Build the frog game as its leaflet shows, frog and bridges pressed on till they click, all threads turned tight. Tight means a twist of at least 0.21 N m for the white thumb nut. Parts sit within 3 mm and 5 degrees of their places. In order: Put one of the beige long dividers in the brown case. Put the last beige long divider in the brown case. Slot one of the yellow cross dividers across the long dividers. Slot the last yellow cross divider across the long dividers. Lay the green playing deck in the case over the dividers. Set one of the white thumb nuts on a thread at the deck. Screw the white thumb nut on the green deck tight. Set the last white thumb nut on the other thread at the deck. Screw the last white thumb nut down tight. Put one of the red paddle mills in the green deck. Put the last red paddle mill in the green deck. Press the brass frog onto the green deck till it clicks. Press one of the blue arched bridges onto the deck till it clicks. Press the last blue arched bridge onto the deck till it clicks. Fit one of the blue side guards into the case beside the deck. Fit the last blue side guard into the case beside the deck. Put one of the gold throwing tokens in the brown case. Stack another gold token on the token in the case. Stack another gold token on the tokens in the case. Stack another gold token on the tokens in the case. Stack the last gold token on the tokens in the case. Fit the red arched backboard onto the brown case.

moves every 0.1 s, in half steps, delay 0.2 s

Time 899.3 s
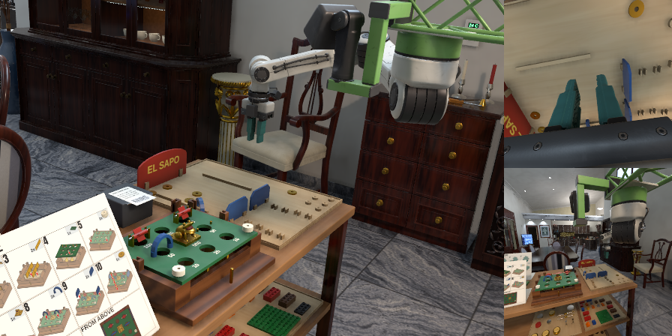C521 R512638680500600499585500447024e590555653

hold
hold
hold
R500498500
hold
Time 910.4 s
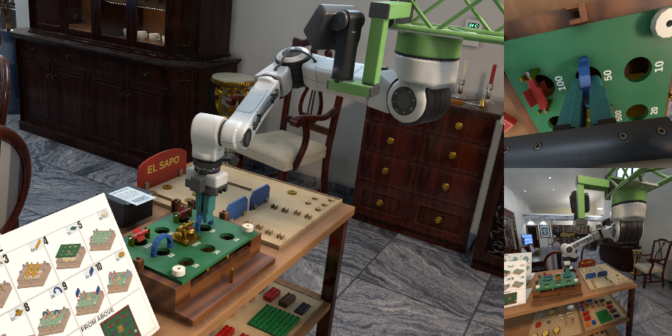C521 R480656564500600500584500446011e532567626

R500522500
R500524500
hold
R500518500500500500500
R502508501
R500502500
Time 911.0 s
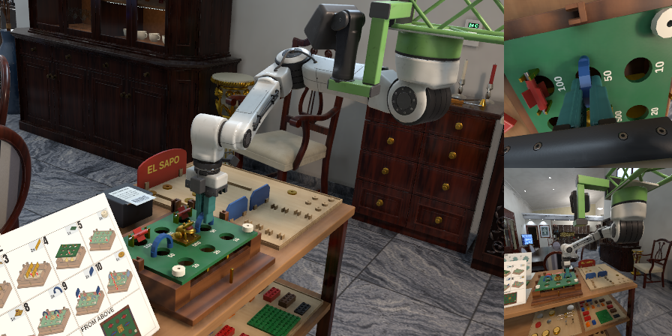C521 R480656564500600500585500447011e532567626

R500494500e500492500
R500492500e496488500
hold
hold
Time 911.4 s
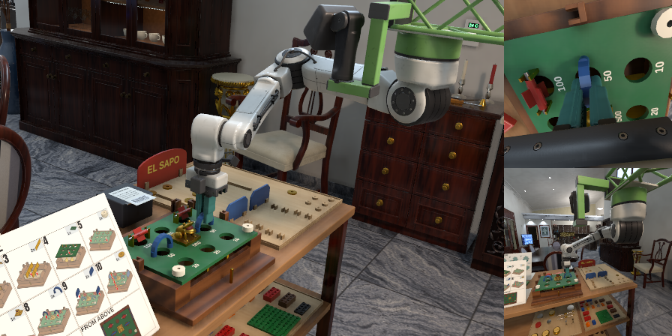C521 R480656564500600500585500447011e532566626

hold
hold
hold
R500494500
R500496500500500500513
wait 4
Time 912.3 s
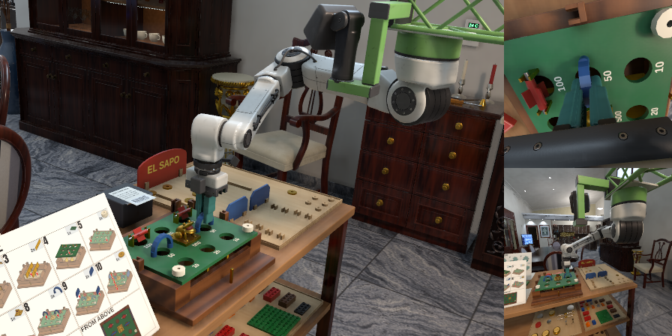C521 R480656564500600500585500447011e532566626

hold
hold
hold
hold
hold
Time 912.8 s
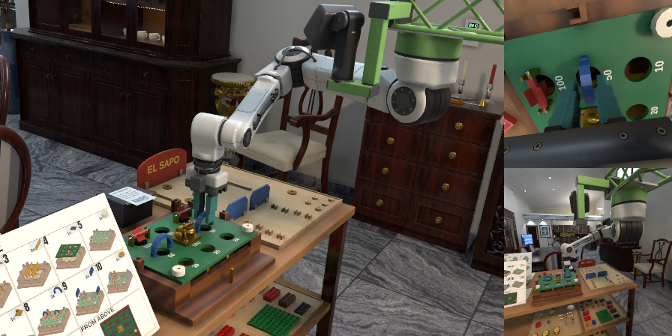C521 R480656564500600500585500447024e532566626

R503502499
hold
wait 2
R500472500
R501448503
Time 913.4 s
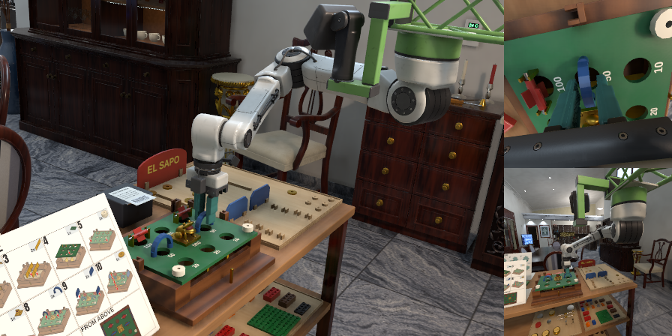C521 R481656564500600500584500447024e532566626

R504444516
R511456534
R520476558e543476538
R526498579e555484548
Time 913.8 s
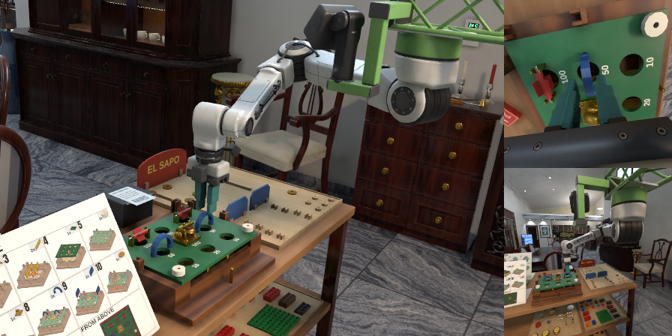C521 R481646566500600500585500447024e536560629

R531516591e560496548
R531524594e564504548
R532526597e566506545
R532528597e563508539
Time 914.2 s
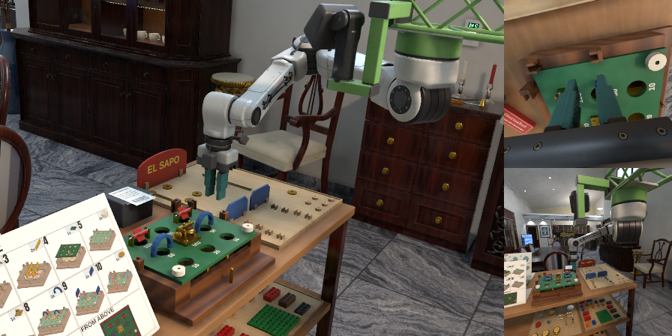C521 R487647583500600500584500447024e549558639

R531530594e564508537
R530530593e559506529
R528530588
R525530577
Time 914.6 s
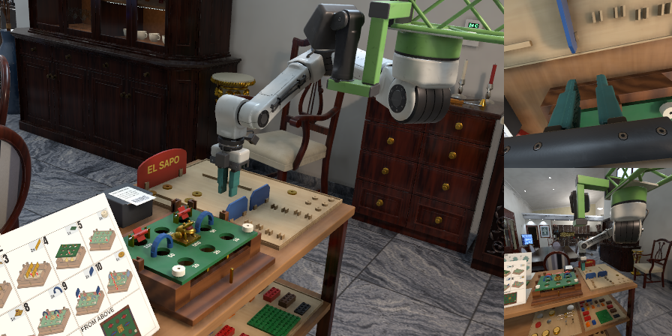C521 R495653604500600499585500447024e563560647

R519530555
R512532532
R504518514
hold
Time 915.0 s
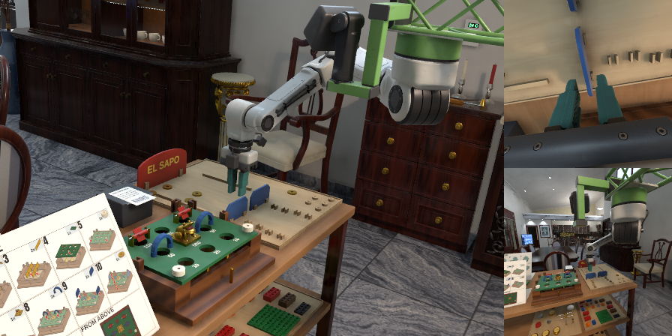C521 R500660618500600499585500447024e571564650

hold
hold
R500500500
R500510500
R500530500
